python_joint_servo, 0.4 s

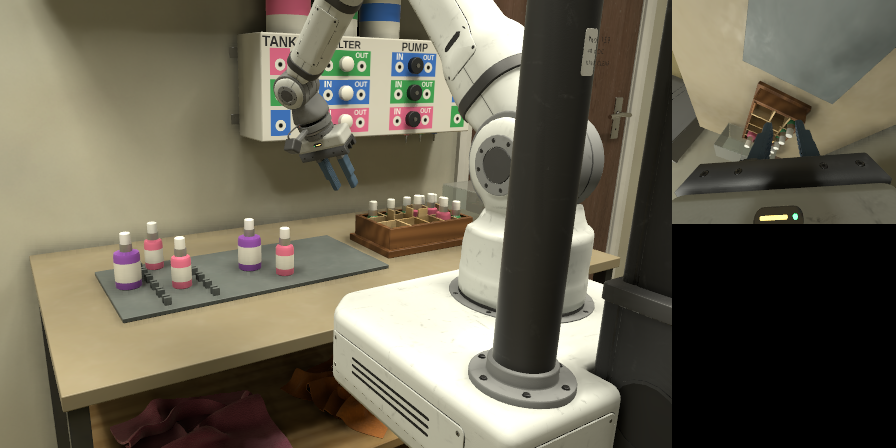R joints -2 37 98 -38 53 86, 618 -94 155, 0 -49 -87, 85 45 -26, 32. Torso joints 496. Base. Camera -368 515 382, 83 -50 -26, -51 -86 2
arm.servo_j([-0.028, 0.640, 1.716, -0.669, 0.922, 1.502])
arm.gripper.move(0.032)
torso.move(0.496)
base.move(0.000, 0.000, 0.000)

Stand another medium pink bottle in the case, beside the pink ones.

arm.servo_j([-0.062, 0.567, 1.801, -0.389, 0.834, 0.902])
